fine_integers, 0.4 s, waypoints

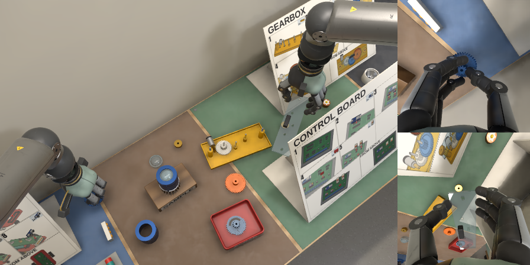R 598 -194 138, -3 -3 -100, -62 -78 4, 42, tips 0 -31 145, 23 29 147, 0 29 146, -23 29 146. L 518 433 58, 0 0 -100, 49 87 0, 10, tips 0 11 144, 23 -1 143, 0 -16 148, -23 -3 143. Base. Camera 157 172 961, 45 -7 -89, -25 -97 -5
59812,-19380,13774,29343,-10198,-248,4230,0,-3117,14485,2303,2896,14669,0,2883,14611,-2303,2917,14636,51773,43278,5770,7928,30379,-63,1025,0,1147,14381,2303,-145,14338,0,-1648,14798,-2303,-309,14329,0,0,0

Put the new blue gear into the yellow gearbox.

59787,-19371,13789,29347,-10197,-267,2764,0,-1058,13942,2303,1928,14462,0,1624,14304,-2303,1736,14432,51774,43249,6369,7930,30396,-74,0,0,453,14084,2303,-347,14439,0,153,14155,-2303,-414,14434,6,7,3
